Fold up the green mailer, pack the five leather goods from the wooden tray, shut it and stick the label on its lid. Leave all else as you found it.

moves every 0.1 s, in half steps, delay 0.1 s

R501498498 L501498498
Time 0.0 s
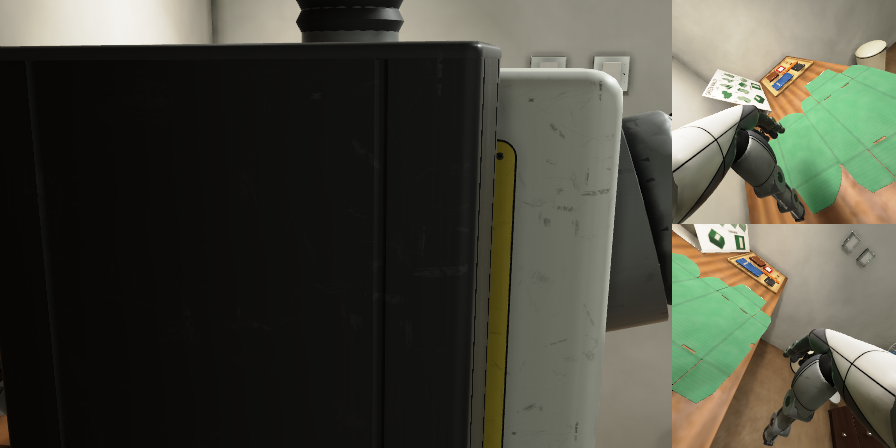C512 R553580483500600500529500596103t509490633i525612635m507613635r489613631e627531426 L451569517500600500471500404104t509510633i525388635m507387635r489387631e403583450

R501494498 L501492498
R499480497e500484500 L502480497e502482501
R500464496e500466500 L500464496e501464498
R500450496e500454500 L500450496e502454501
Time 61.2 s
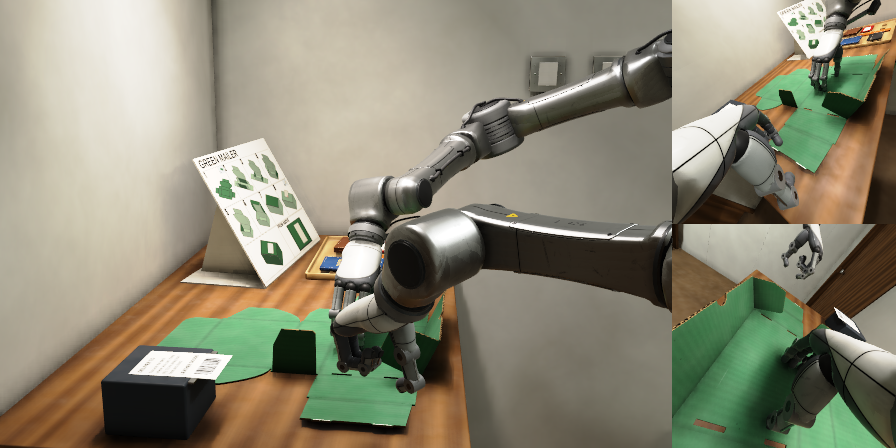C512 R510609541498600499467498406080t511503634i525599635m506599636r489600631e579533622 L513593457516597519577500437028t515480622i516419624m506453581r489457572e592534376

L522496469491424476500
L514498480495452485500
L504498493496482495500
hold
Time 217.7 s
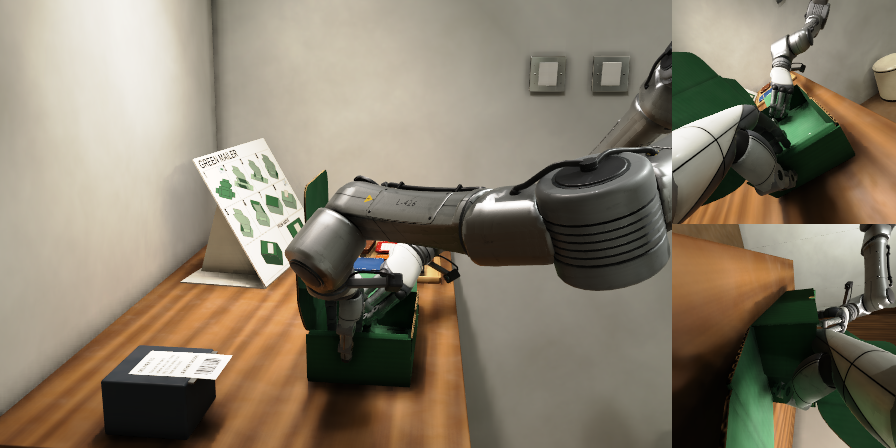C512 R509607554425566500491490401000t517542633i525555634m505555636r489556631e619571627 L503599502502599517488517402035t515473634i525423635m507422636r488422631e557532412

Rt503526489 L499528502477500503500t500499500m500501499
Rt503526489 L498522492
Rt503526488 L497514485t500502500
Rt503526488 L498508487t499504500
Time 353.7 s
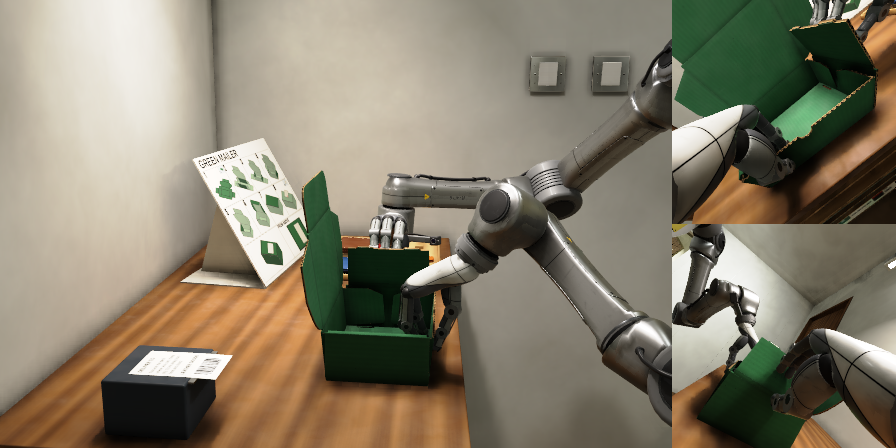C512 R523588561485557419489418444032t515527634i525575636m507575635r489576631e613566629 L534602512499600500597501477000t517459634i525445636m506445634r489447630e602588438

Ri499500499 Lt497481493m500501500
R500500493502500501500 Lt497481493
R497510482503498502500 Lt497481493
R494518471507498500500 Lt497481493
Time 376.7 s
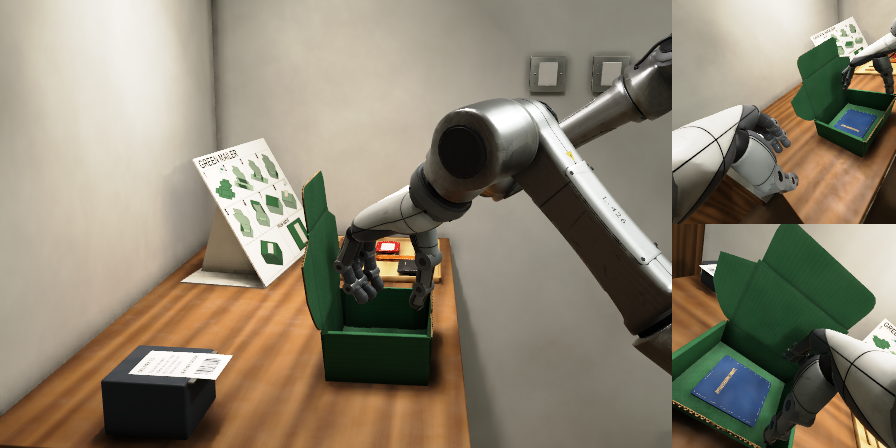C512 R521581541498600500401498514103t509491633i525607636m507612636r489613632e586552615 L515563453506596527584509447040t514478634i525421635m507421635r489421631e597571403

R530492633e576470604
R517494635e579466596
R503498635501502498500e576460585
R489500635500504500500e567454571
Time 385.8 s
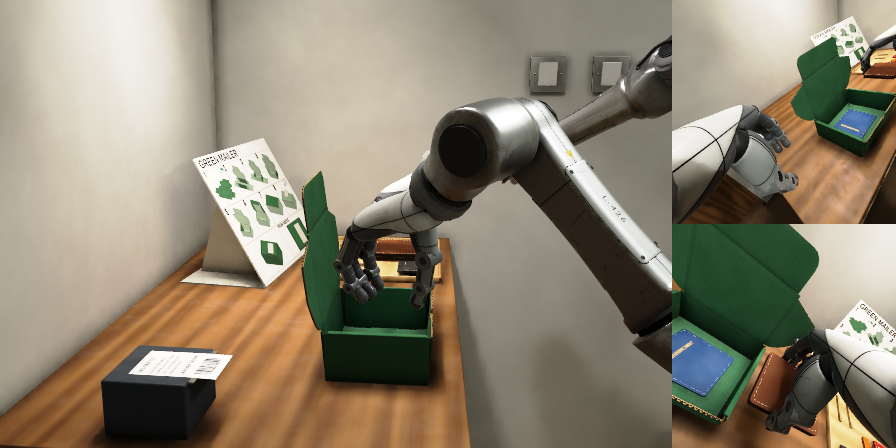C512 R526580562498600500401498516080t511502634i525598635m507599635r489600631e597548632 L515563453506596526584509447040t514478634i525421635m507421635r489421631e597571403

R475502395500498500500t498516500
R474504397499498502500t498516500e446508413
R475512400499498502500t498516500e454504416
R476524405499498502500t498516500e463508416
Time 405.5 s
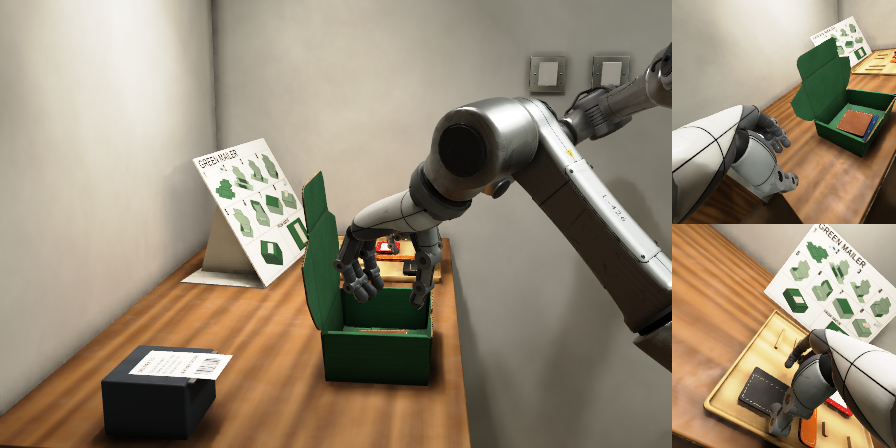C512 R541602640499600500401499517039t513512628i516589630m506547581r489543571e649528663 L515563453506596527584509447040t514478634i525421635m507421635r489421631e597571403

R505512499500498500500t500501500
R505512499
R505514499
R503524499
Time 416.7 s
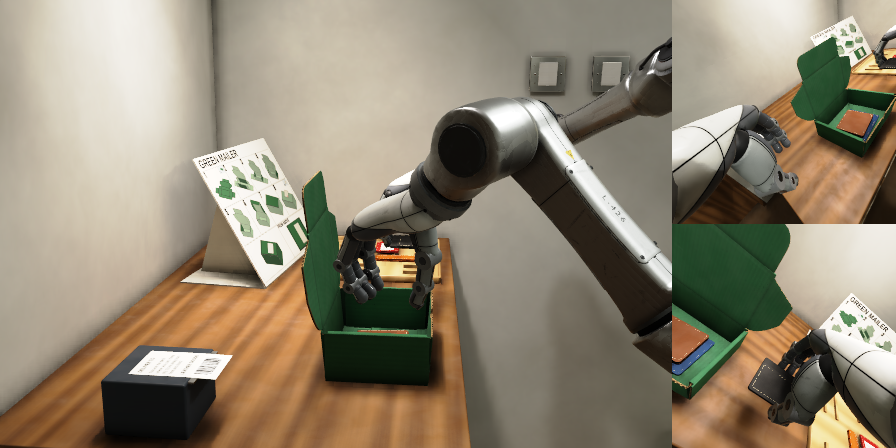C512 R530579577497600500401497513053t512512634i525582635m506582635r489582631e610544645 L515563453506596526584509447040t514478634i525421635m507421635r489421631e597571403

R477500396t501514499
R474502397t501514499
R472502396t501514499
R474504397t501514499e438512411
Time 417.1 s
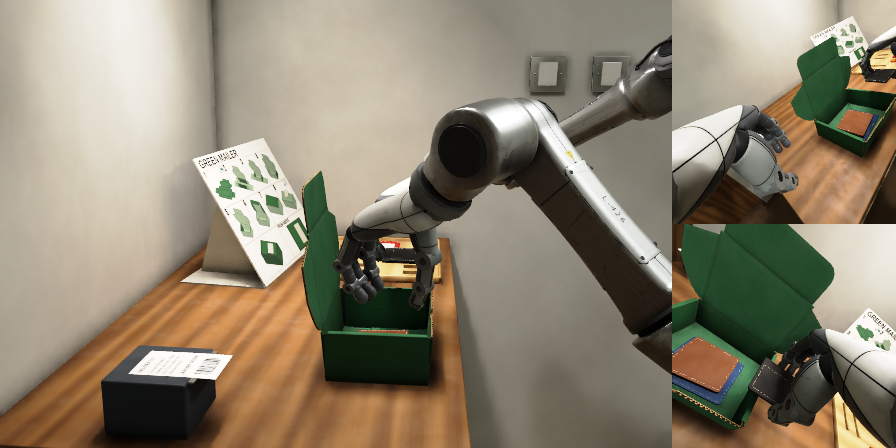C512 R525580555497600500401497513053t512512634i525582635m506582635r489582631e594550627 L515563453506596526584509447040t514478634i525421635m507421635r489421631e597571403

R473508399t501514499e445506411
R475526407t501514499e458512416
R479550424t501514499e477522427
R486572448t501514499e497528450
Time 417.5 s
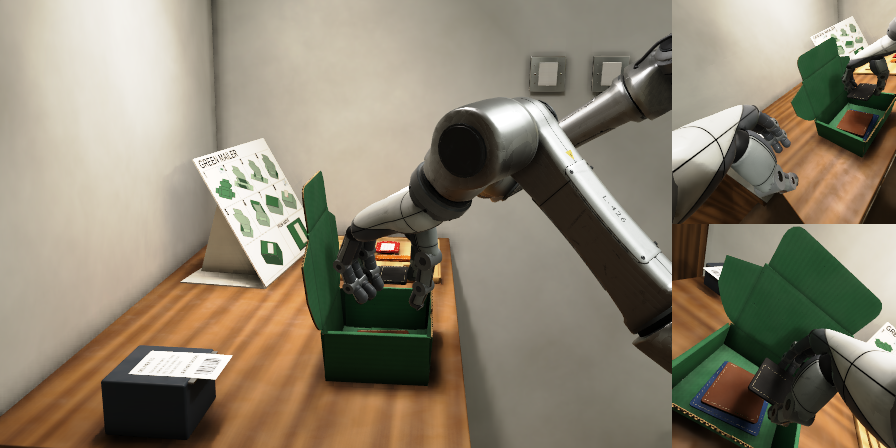C512 R518583533498600501401498513053t512512634i525582635m506582635r489582631e582552608 L515563453506596527584509447040t514478634i525421635m507421635r489421631e597571403

R494586478t501514499e515534474
R501582498t501514499e522532490
R504558505t501514499e518522497
R504532505t501514499
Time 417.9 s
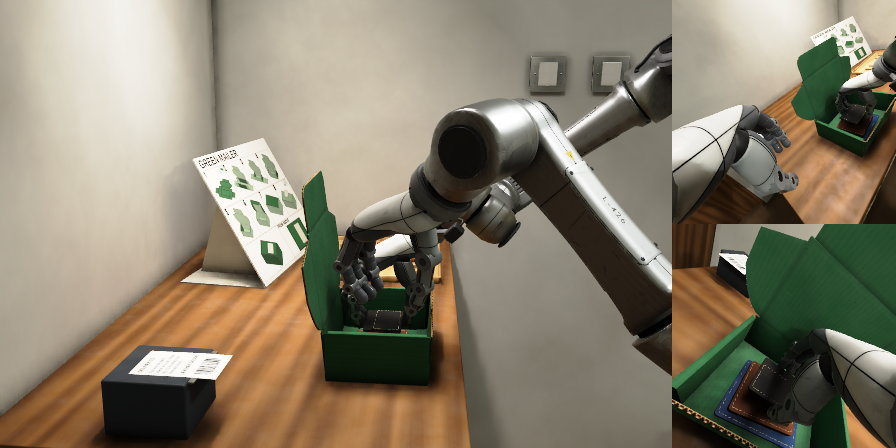C512 R516600525498600501401498512053t512512634i525582635m506582635r489582631e583559601 L515563453506596527584509447040t514478634i525421635m507421635r489421631e597571403

Rt501514499
Rt501514499
Rt501514499
Rt501514499
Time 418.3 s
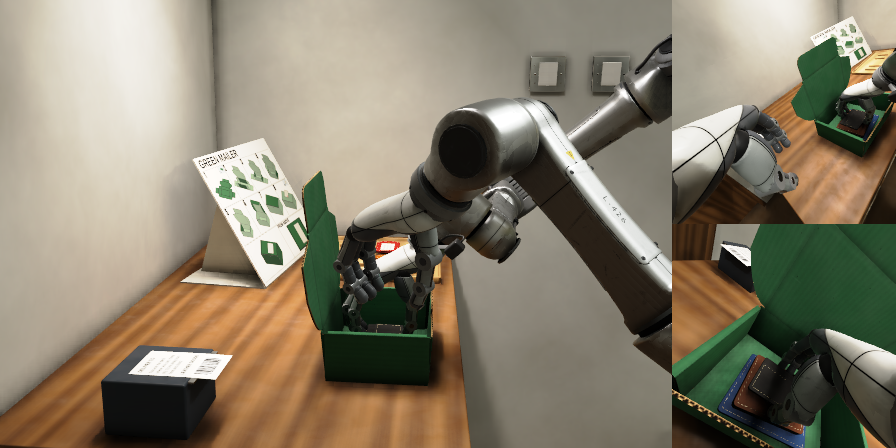C512 R516604525497600501401497512053t512512634i525582635m506582635r489582631e585560601 L515563453506596527584509447040t514478634i525421635m507421635r489421631e597571403

Rt501514499
Rt501514499
R502500504t501514499
Rt501514499
R502498504t501514499
Rt501514499
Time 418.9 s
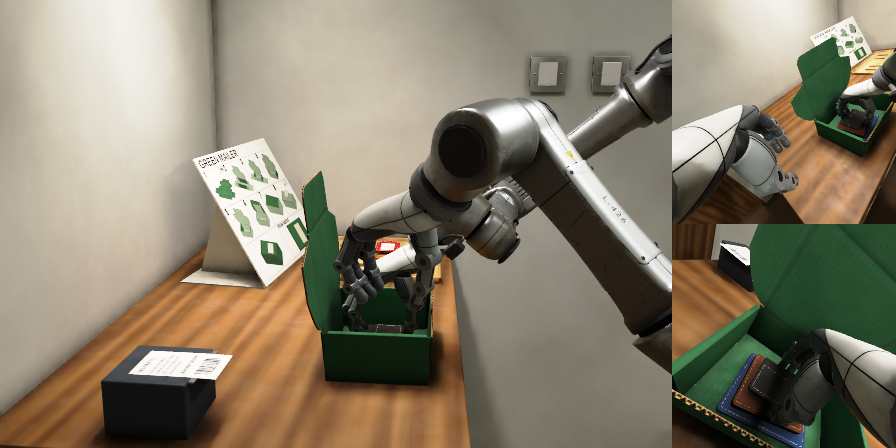C512 R516604526497600500401497512053t512512634i525582635m506582635r489582631e585560601 L515563453506596527584509447040t514478634i525421635m507421635r489421631e597571403

Rt501514499
Rt501511499i499495499
Rt500504500i500498500m500499500r500499500
Rt500499500i500501500m500501500r500501500
hold
Ri500501500m500501500r500501500
Rt500499500i500501500m500501500r500502500
Rt500498500i500503500m500503500r500503500
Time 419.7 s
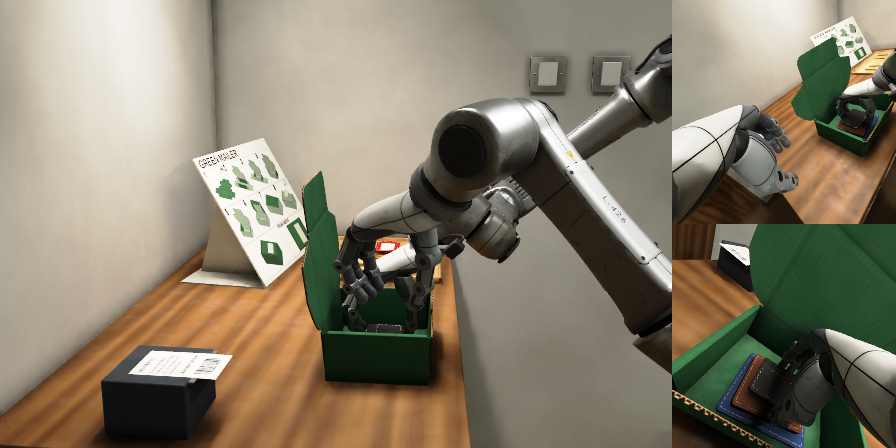C512 R516604526497600500401497512057t512510634i525584635m506584635r489583631e585560601 L515563453506596527584509447040t514478634i525421635m507421635r489421631e597571403

Rt499494500i500508500m500508500r500508500
Rt499495500i500509500m500509500r500510500
Rt500498500r500507500
Rt500502500
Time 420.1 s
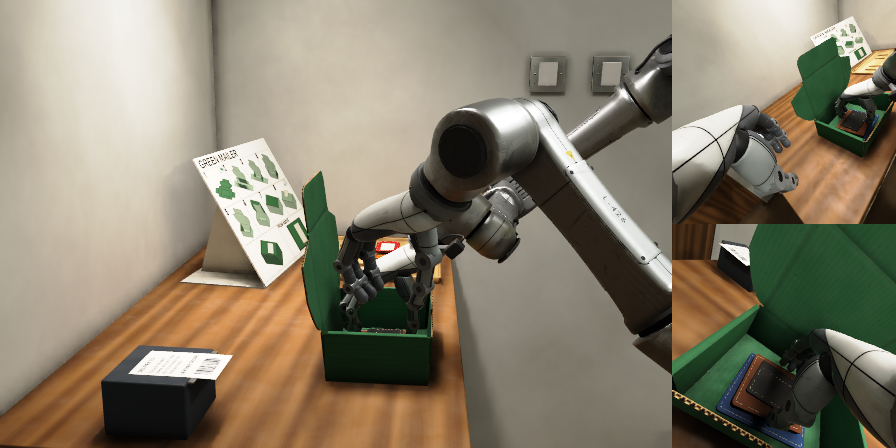C512 R516604526497600500401497512070t511505634i525592635m506592635r489593631e585560601 L515563453506596527584509447040t514478634i525421635m507421635r489421631e597571403

R503488502
R503472502
R502432504t500501500
R505396512e471460511
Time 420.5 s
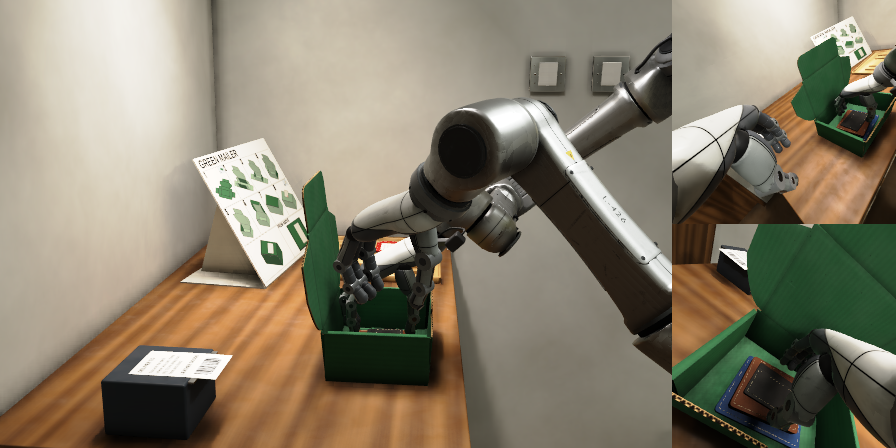C512 R517600526497600500401497512070t511507634i525593635m506593635r489594631e585560602 L515563453506596527584509447040t514478634i525421635m507421635r489421631e597571403

R515398546500502500500e486458540
R527424585e514468572
R535454612e540478595
R538478626e558482603
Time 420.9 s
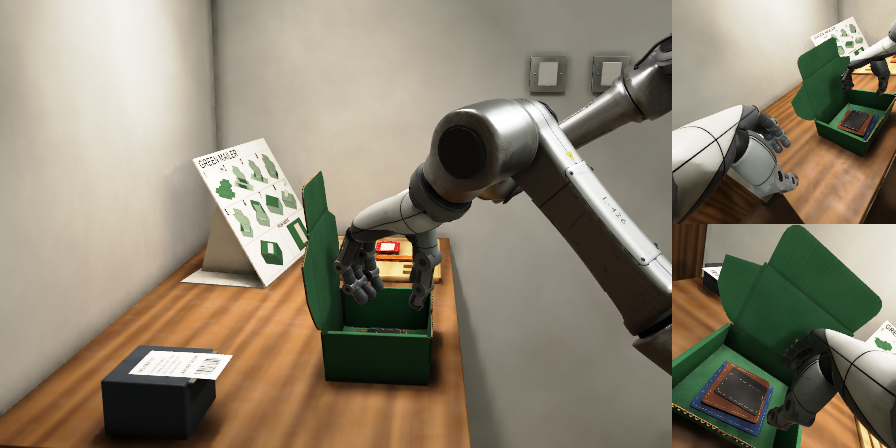C512 R520581538497600500401497513069t512508634i525594635m506594635r489594631e584553611 L515563453506596527584509447040t514478634i525421635m507421635r489421631e597571403

R539492629501502498500e571480605
R536494629e578474600
R527494629e581466595
R519498631499502497500e584460587
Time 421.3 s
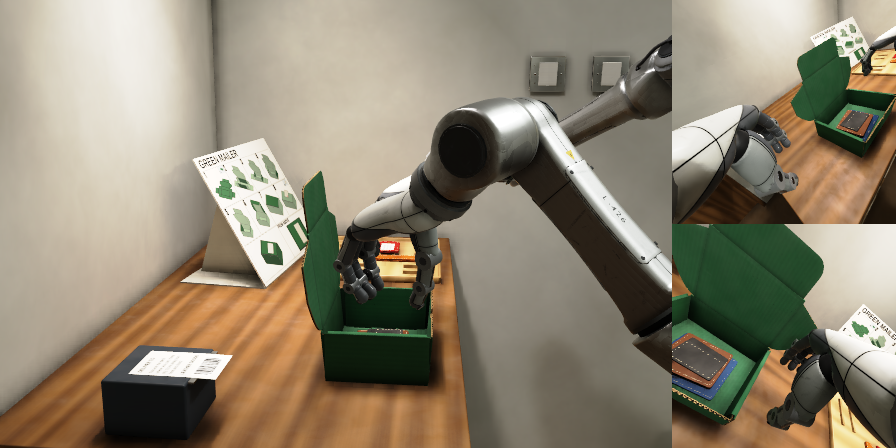C512 R527579565497600500401497514069t512508634i525594635m506593635r489594631e598548633 L515563453506596527584509447040t514478634i525421635m507421635r489421631e597571403

R512500632e582454577
R508500631e580448569
R505500632
R503500631
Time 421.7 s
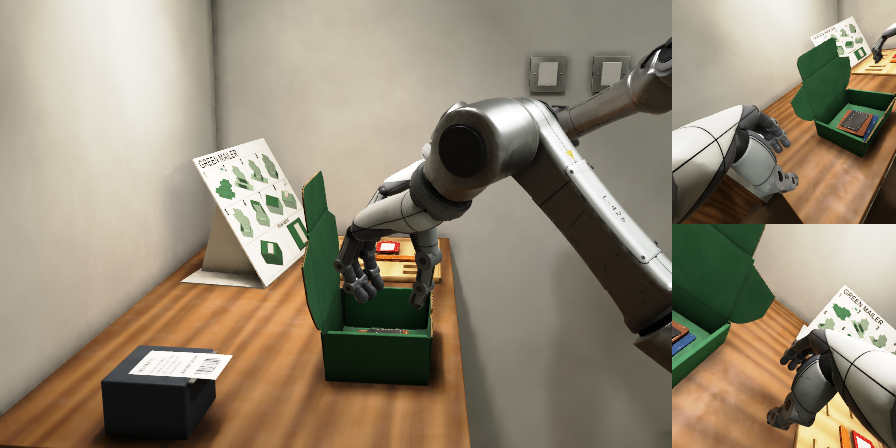C512 R529579594498600500401498514069t512508634i525594635m506594635r489594631e617538651 L515563453506596527584509447040t514478634i525421635m507421635r489421631e597571403

R503502631500502500500
R506502630
R506500630502502501500
R504500629e543446522
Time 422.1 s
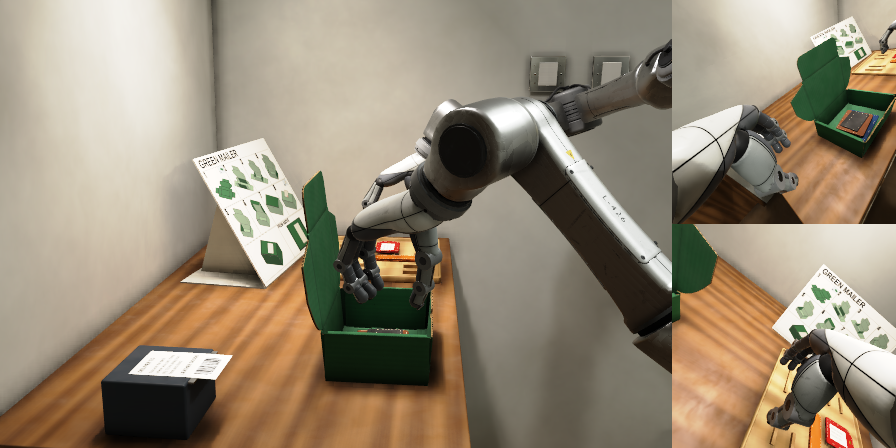C512 R529580622499600500401499515069t512508634i525594635m506594635r489594631e632527661 L515563453506596527584509447040t514478634i525421635m507421635r489421631e597571403

R504500629
R504500629500502500500
R504500629
R504500629
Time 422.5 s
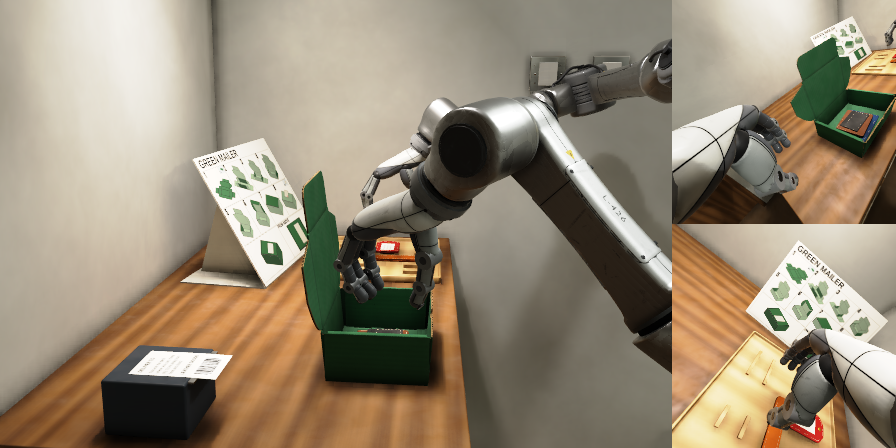C512 R530581650499600500401499516069t512508634i525594635m506594635r489594631e641516665 L515563453506596527584509447040t514478634i525421635m507421635r489421631e597571403

R504502629502502501500
R504508625
R505540600
R503572566
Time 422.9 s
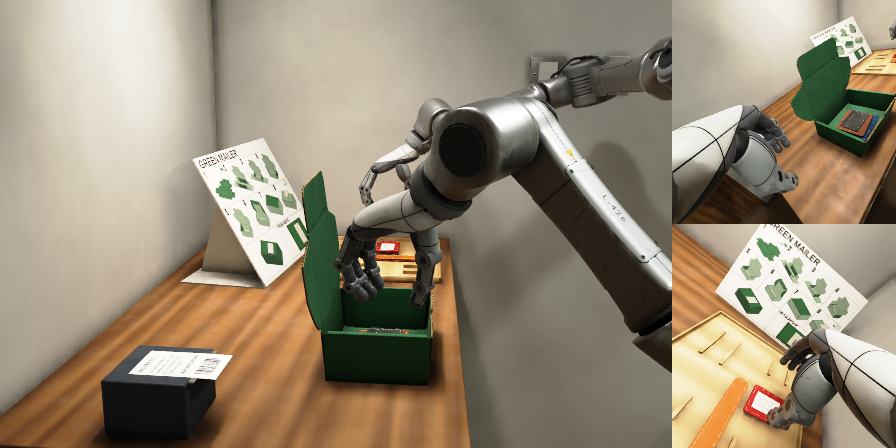C512 R530583678499600500401499516069t512508634i525594635m506594635r489594631e642511666 L515563453506596527584509447040t514478634i525421635m507421635r489421631e597571403

R503558532
R503524506503502499500
hold
hold
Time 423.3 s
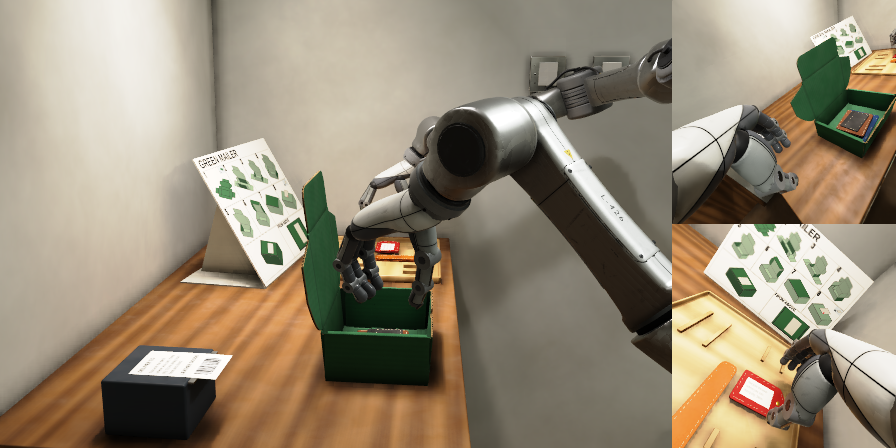C512 R530593685499600500401499517069t512508634i525594635m506594635r489594631e639517665 L515563454506596526584509447040t514478634i525421635m507421635r489421631e597571403

hold
R501498498
R500512496500498500500t500502500i500498500m500498500r500498500
R501540487499494502500t500506500i500497500
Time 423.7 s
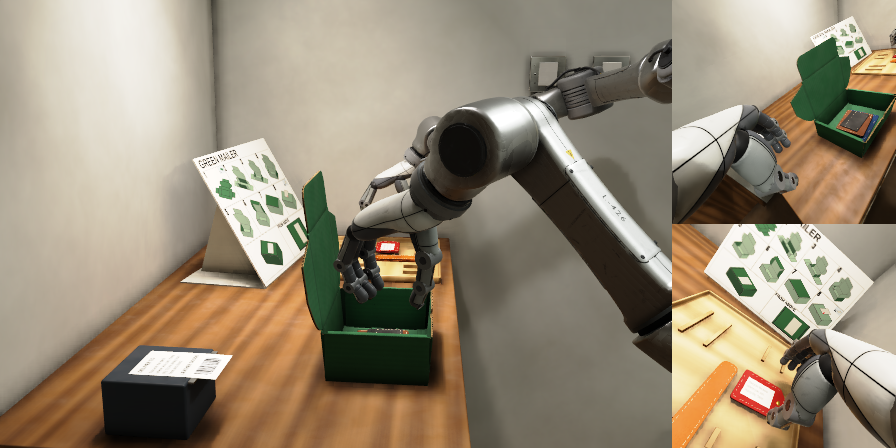C512 R530593685499600500401499517069t512508634i525593635m506593635r489594631e639517665 L515563453506596526584509447040t514478634i525421635m507421635r489421631e597571403

R503558483499492502500t500501500i500499500m500499500r500499500
R504558489501494503500t500502500i500498500m500499500
R503546495t500499500i500500499
R501532494i500501500
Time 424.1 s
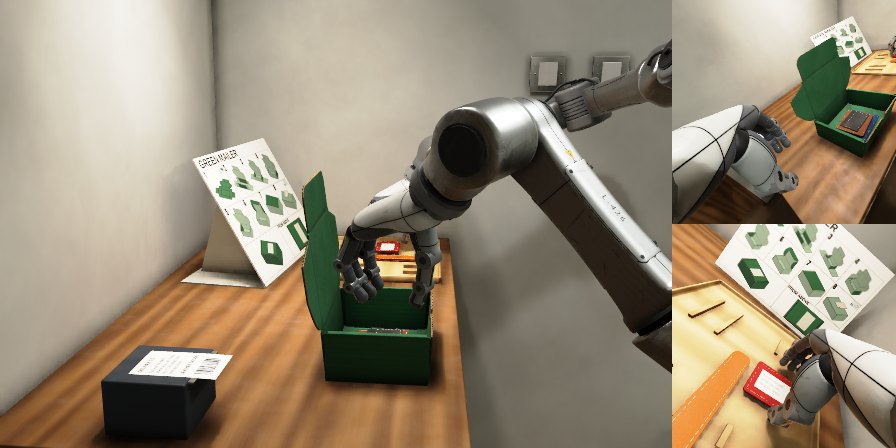C512 R530605682498600500401498512064t512511634i525591635m506592635r489592631e638523663 L515563454506596526584509447040t514478634i525421635m507421635r489421631e597571403

R502516497i500501500
R502506497
hold
hold
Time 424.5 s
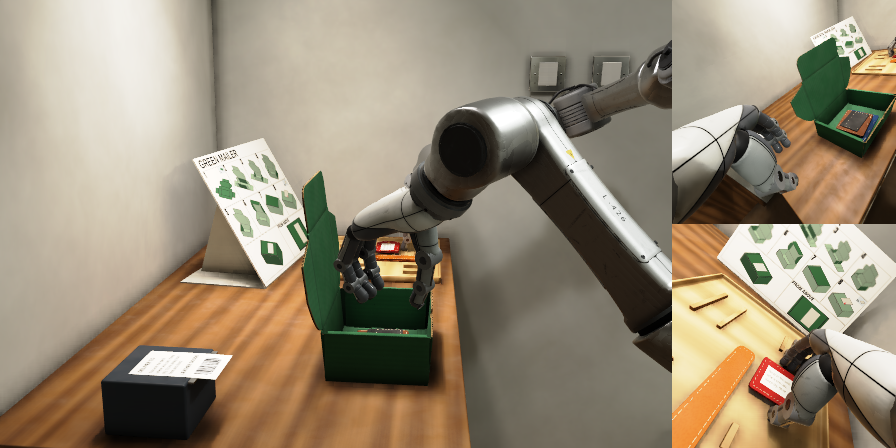C512 R530608682498600500401498512065t512510634i525592635m506591635r489592631e637527662 L515563453506596527584509447040t514478634i525421635m507421635r489421631e597571403

hold
Rt500503500i500496500m500497500r500497500
Rt501504500i500494500m500495500r500495500
Rm500495500r500495500
Rt501505500i500495500m500495500r500495500
Ri500495500m500495500r500495500
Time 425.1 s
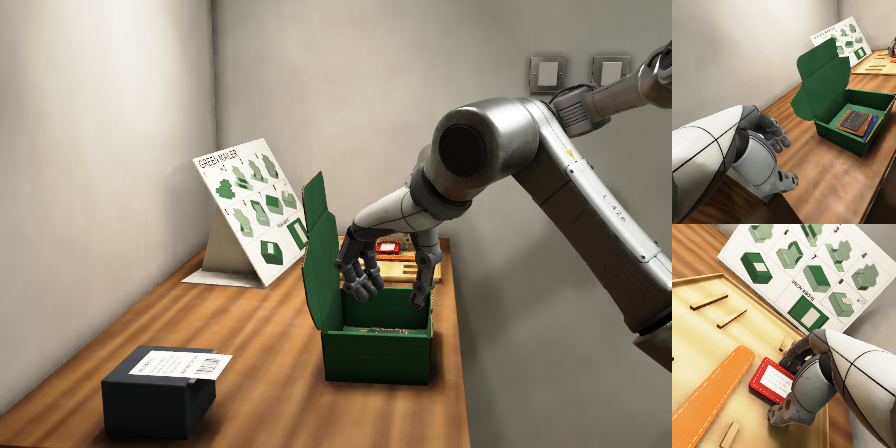C512 R530608682498600500401498512059t512511634i525586635m506587636r489588631e637527662 L515563453506596527584509447040t514478634i525421635m507421635r489421631e597571403

Rt501505500i500495500m500495500r500495500
Rt501505500i500495500m500495500r500495500
Rt500501500i500496500m500494500r500495500
Rt500505500i500499500m500499500r500495500
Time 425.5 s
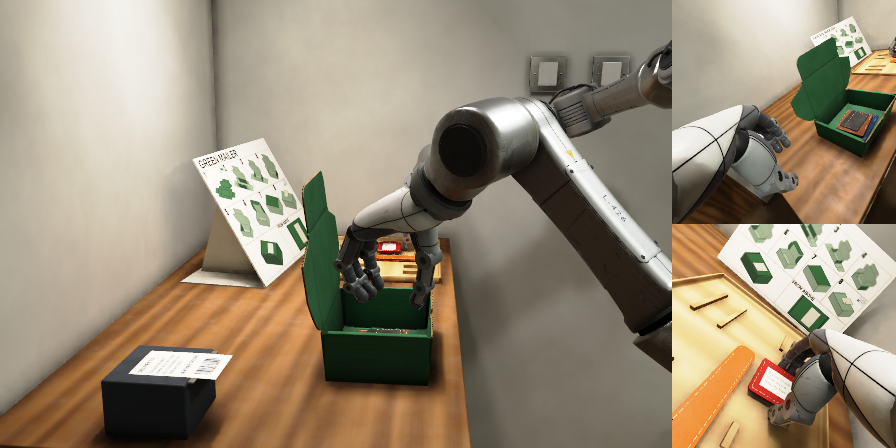C512 R530608682498600500401498512053t512511634i525581635m506581636r489582631e637527662 L515563453506596527584509447040t514478634i525421635m507421635r489421631e597571403

Rt501511499i500498499m500500499r500499500
Rt501515499i499496499m500499499r500499500
Rt501515499
Rt501514499i500494500m500496499
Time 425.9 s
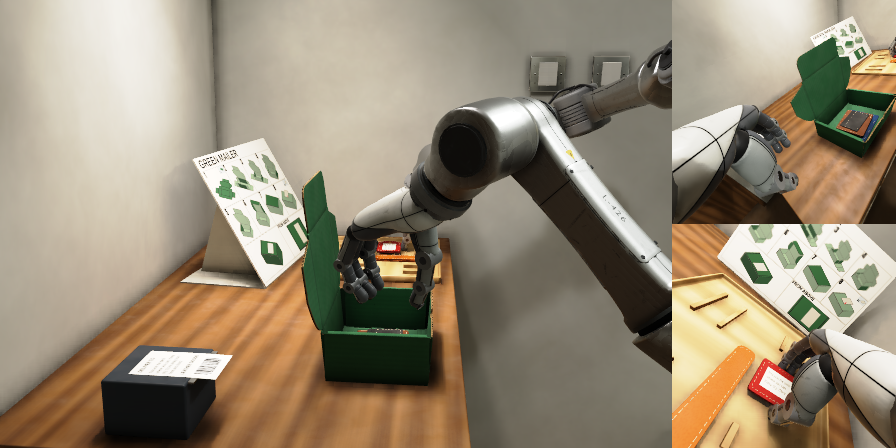C512 R530608682498600500401498512052t512512634i525581635m506581635r489581632e637527662 L515563453506596527584509447040t514478634i525421635m507421635r489421631e597571403

Rt501514499
Rt501514499i500494499
Rt501514499
Rt501514499
R501498498t501514499
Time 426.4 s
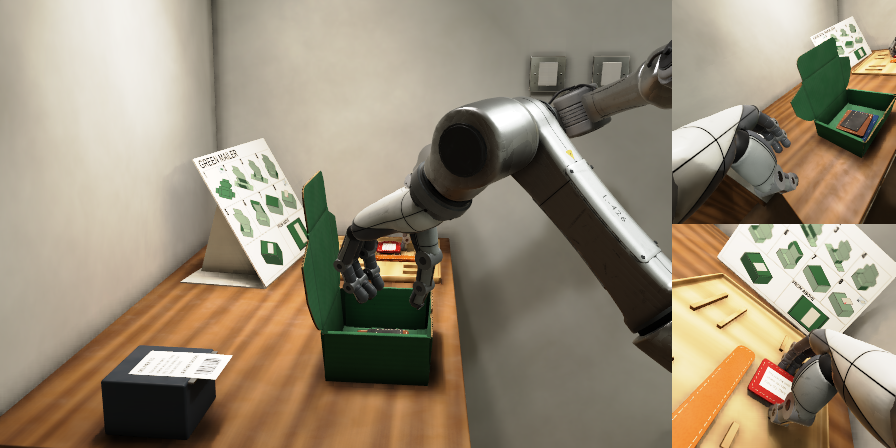C512 R530608682498600500401498512052t512512634i525580635m506581635r489581632e637527662 L515563453506596527584509447040t514478634i525421635m507421635r489421631e597571403

R501494498t501514499
R503488499t501514499
R503480499t501514499
R502470497t501514499r500497499e497478505
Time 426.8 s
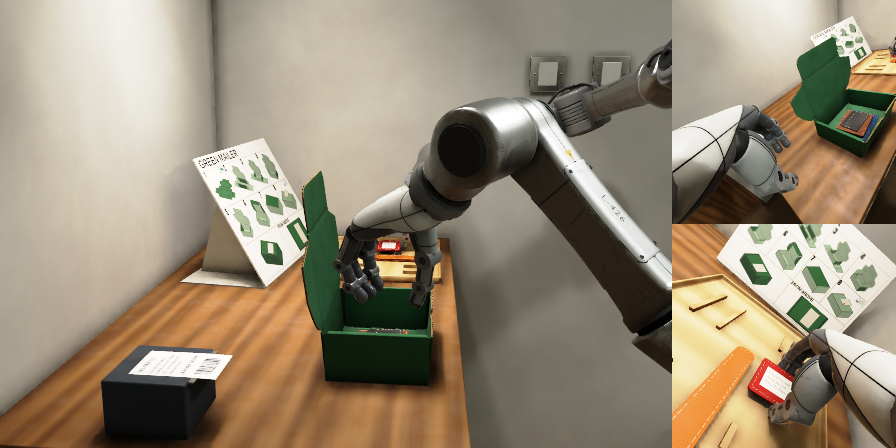C512 R530607682498600500401498512051t512513634i525580635m506581635r489581632e637526662 L515563454506596526584509447040t514478634i525421635m507421635r489421631e597571403

R502456497t501514499
R503444499t501514499
R501434498t501514499r500498500
R501442498t501514499
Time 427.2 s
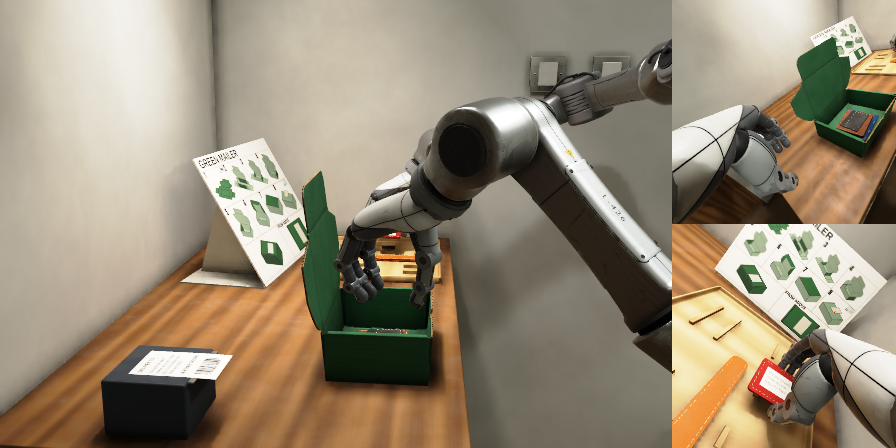C512 R530598682497600500401497513051t512513634i525580635m506581635r489581631e639520664 L515563453506596526584509447040t514478634i525421635m507421635r489421631e597571403

R503468499t501514499
R502490497t501514499
Rt501514499
Rt501514499
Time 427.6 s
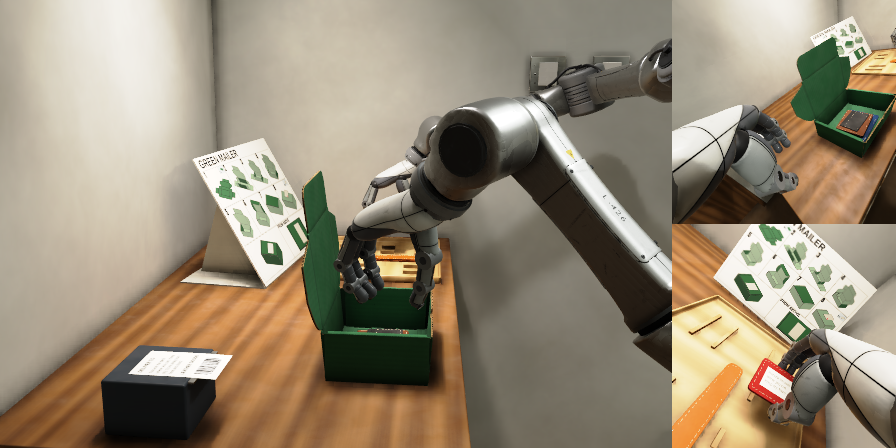C512 R530592682498600500401498512051t512513634i525580635m506581635r489581632e640516665 L515563453506596526584509447040t514478634i525421635m507421635r489421631e597571403

Rt501514498
Rt501514498
R502496497t501513499r500497499
R503496495t500513499
Rt500513499
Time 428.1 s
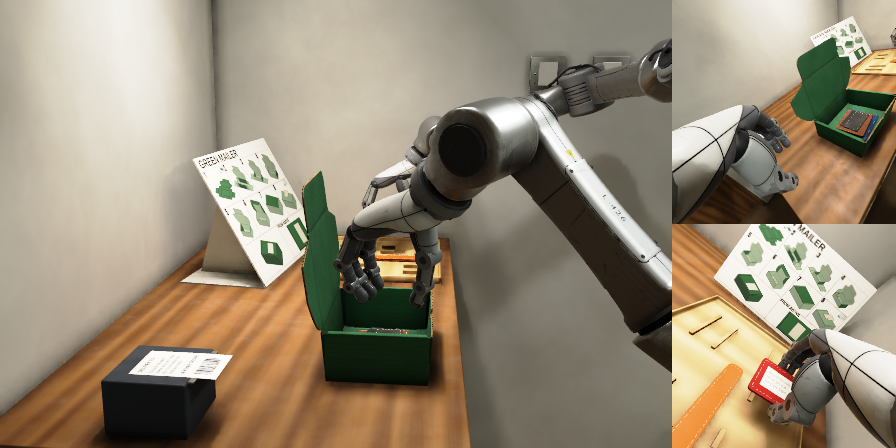C512 R530592682498600500401498512051t512513634i525580635m506581635r489581631e640515665 L515563453506596526584509447040t514478634i525421635m507421635r489421631e597571403

Rt500514499r500498500
Rt500514499
R502494497t500514499
R502468485t500513499
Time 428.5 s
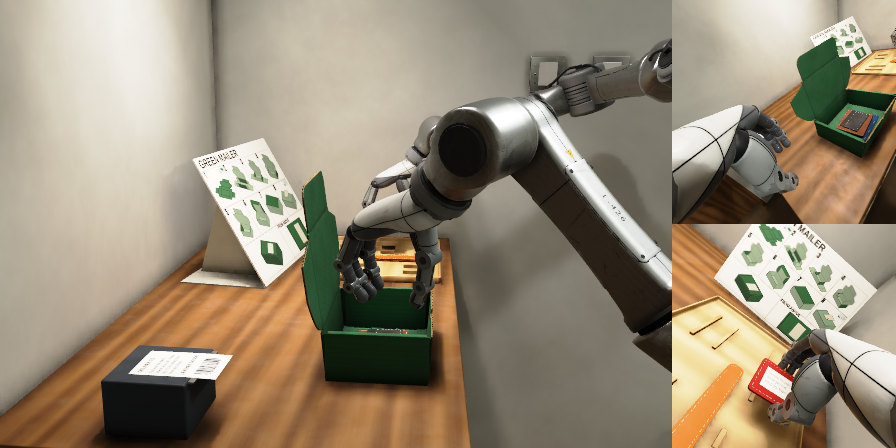C512 R530592682498600500401498512051t512513634i525580635m506581635r489581631e640515665 L515563453506596526584509447040t514478634i525421635m507421635r489421631e597571403

R500436468t500513499
R500438440t500514499
R501464410t500514499
R500486396t500514499
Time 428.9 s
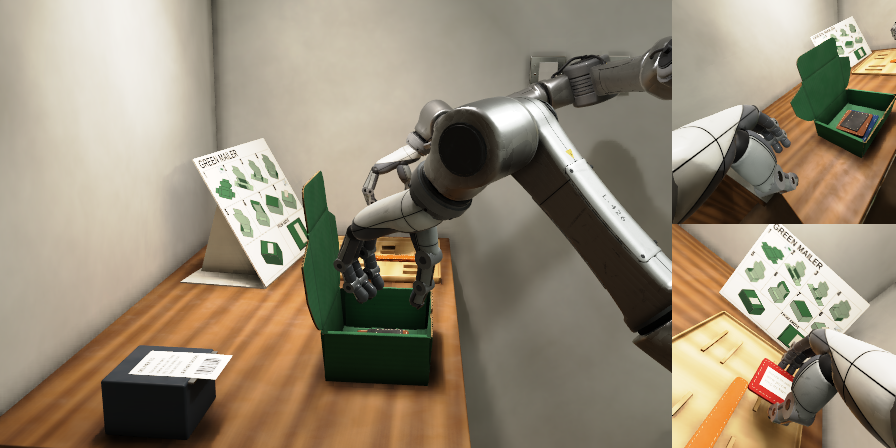C512 R530582672497600501401497513051t512513634i525580635m506581635r489581632e642510666 L515563453506596527584509447040t514478634i525421635m507421635r489421631e597571403

R499494393t500513498
R497496392t500513498
R497496392t500513499
R499496393t500513499
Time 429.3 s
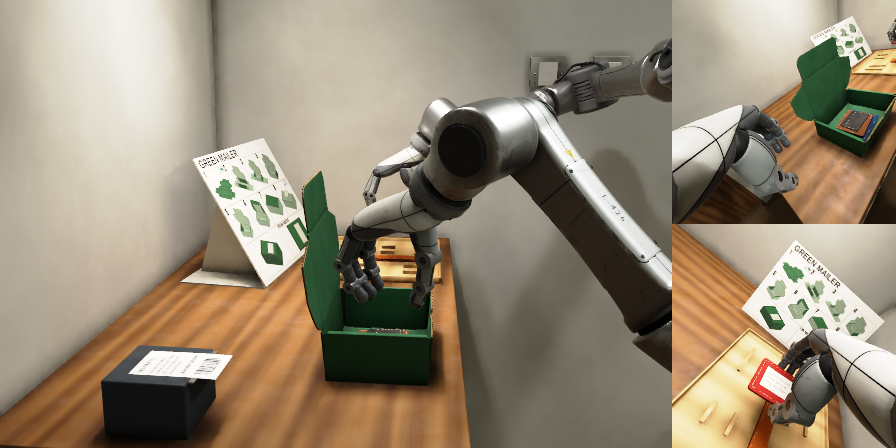C512 R529581650497600501401497513051t512513634i525580635m506581635r489581632e642514666 L515563453506596526584509447040t514478634i525421635m507421635r489421631e597571403

R499496393t500513499
R499496393t500514499e466536487
R499496393t500514499e454534483
R499496393t500513499e452540479
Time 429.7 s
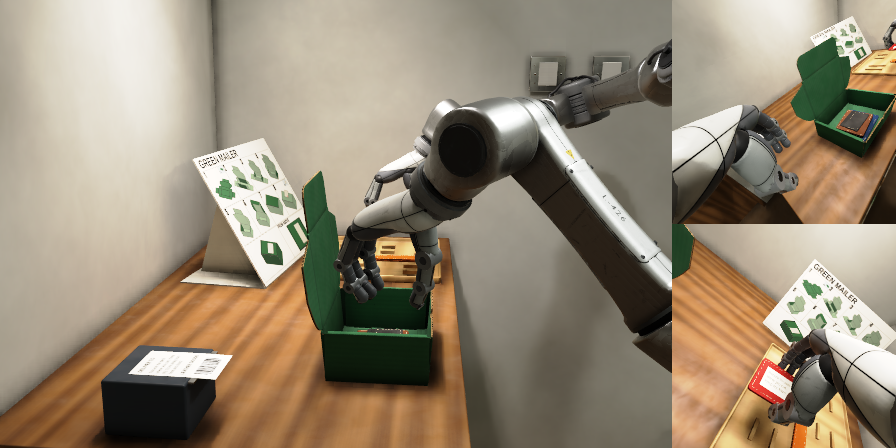C512 R529580627497600501401497513051t512513634i525580635m506581635r489581632e637522663 L515563453506596526584509447040t514478634i525421635m507421635r489421631e597571403

R498496395t500513499
R500496396t500513499
R499494393t500513499
R499496393t500514499
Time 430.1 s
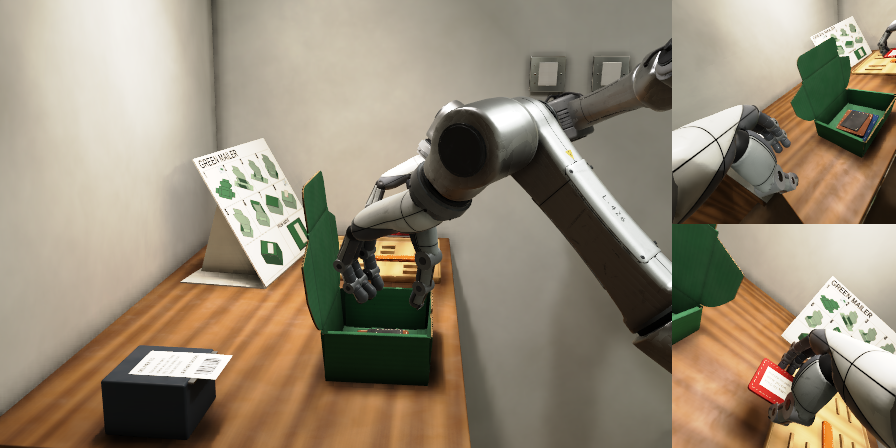C512 R529580604497600500401497513051t512513634i525580635m506581635r489581632e627531658 L515563453506596526584509447040t514478634i525421635m507421635r489421631e597571403

R498496395t500514499
R499496393t500513499r500497499
R498496395t500513499e429534443
R495498396t500513499e428530437
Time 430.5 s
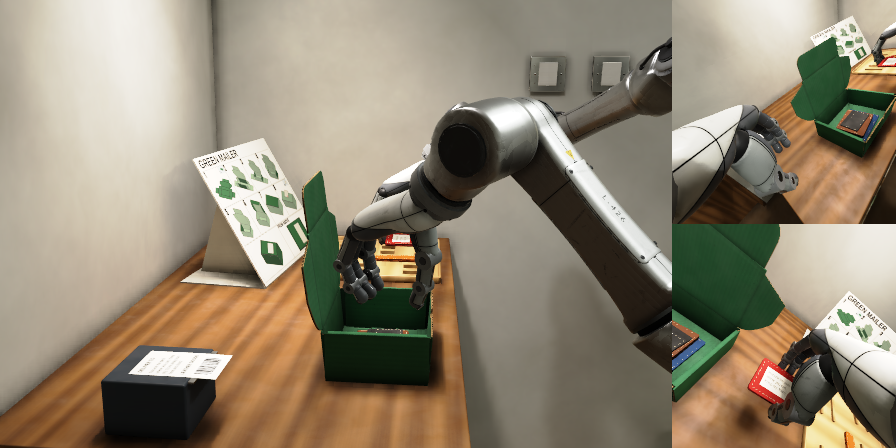C512 R528579581497600500401497513051t512513634i525580635m506581635r489581631e613542648 L515563453506596526584509447040t514478634i525421635m507421635r489421631e597571403

R493498397t500514499r500498500e427530430
R486500395t500514499e428528424
R481500397t500514499
R477502399t500513499
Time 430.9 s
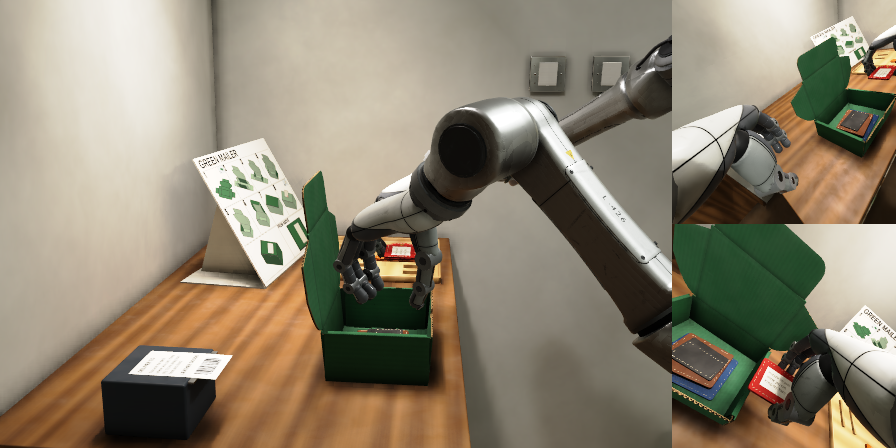C512 R526579559498600500401498513051t512513634i525580635m506581635r489581631e598548633 L515563453506596526584509447040t514478634i525421635m507421635r489421631e597571403

R475504400t500513498
R474508402t500513499e445510415
R474514404t500513499e451506416
R477534415t500513499e468514424
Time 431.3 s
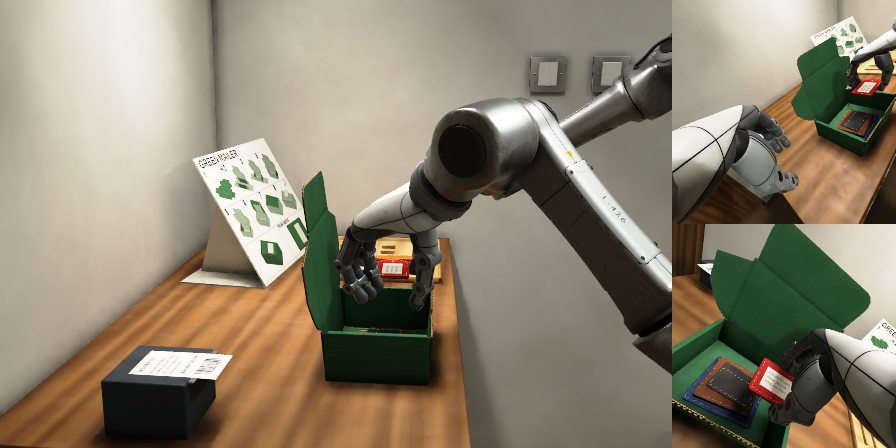C512 R520581537498600501401498513051t512513634i525580635m506581635r489581631e585552614 L515563453506596527584509447040t514478634i525421635m507421635r489421631e597571403

R483558433t500514499e488524437
R491578463t500514499e506530462
R498586487t500513499e521534484
R502572501t500513499e521528496
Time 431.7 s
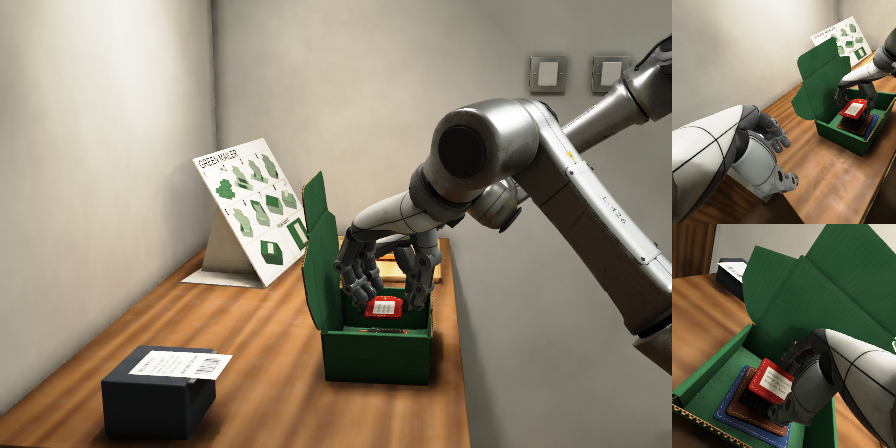C512 R516595524498600501401498513051t512513634i525580635m506581635r489581631e581556601 L515563453506596527584509447040t514478634i525421635m507421635r489421631e597571403

R503548506t500513499
R503524506t500513499
R502508504t500514499
Rt500514499
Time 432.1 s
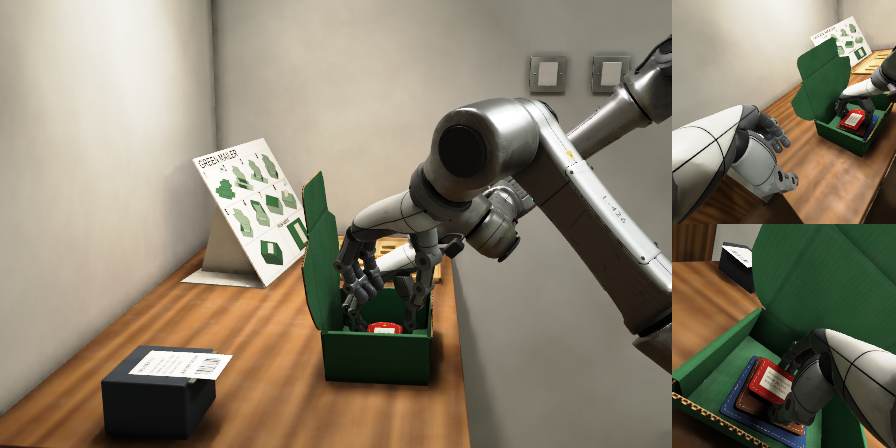C512 R516604524498600500401498512051t512513634i525580635m506581635r489581631e584560600 L515563453506596527584509447040t514478634i525421635m507421635r489421631e597571403

Rt500513499
Rt500513499
Rt500513499
Rt500513499
R502498504t500513499
R501498505t500514499
Rt500514499
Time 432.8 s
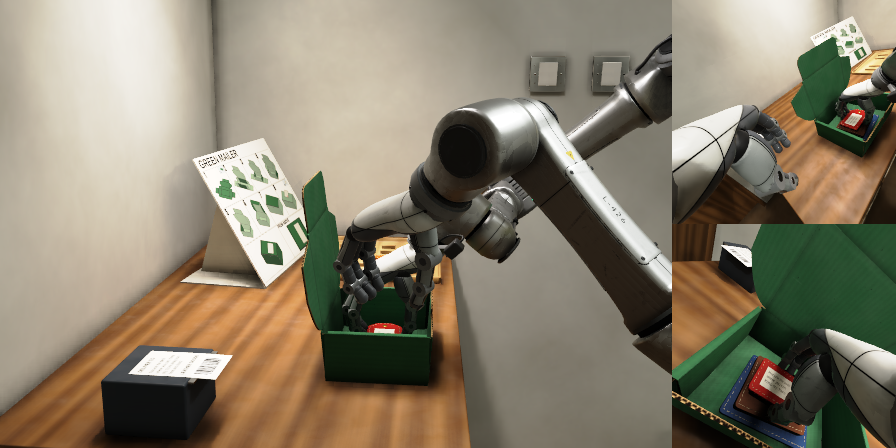C512 R516604525498600500401498513051t512513634i525580635m506581635r489581631e585560600 L515563453506596527584509447040t514478634i525421635m507421635r489421631e597571403

Rt500513499
Rt500513498
Rt500509500i499496500m500498500
Rt500502500i500499500m500499500r500499500
Rt500499500i500501500m500501500r500501500
